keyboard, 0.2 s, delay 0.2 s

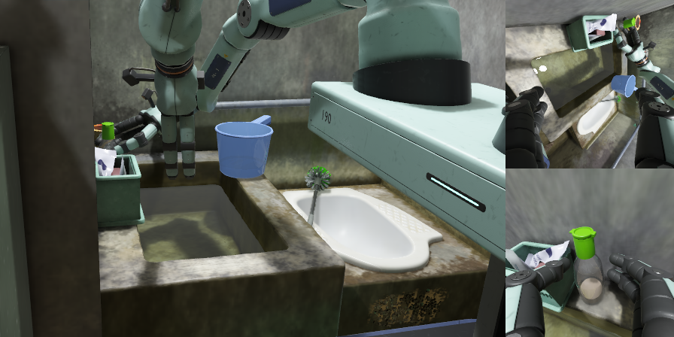R -323 408 1321, -73 40 -55, -54 14 83, 66, tips 0 -45 177, 15 43 178, -15 43 178. L -118 266 1009, -1 74 67, -8 -67 74, 152, tips 0 92 177, 15 -91 178, -15 -91 178. Camera 526, 2 32 95, 100 -5 0

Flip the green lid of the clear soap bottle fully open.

R> d1 x1
